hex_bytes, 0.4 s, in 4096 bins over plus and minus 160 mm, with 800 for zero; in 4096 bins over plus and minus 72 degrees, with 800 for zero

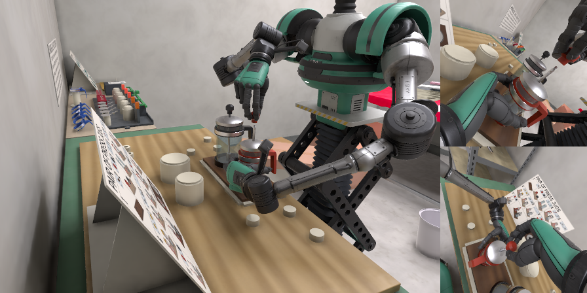R 96 222 821, 0 100 0, -45 0 -89, 18, tips 15 29 124, 24 61 125, 6 63 125, -10 43 56, -22 42 51. L 92 373 817, 44 24 86, 89 0 -46, 86, tips 15 4 124, 24 -97 126, 6 -97 126, -10 -40 66, -22 -39 59. Base. Camera 466, 0 36 93, 100 -1 0

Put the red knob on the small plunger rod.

800800800800800800F7A8008008008008008008008008008008008008008008008008008008008008005987FE76180180089E80180089B800800800800800800800800800800
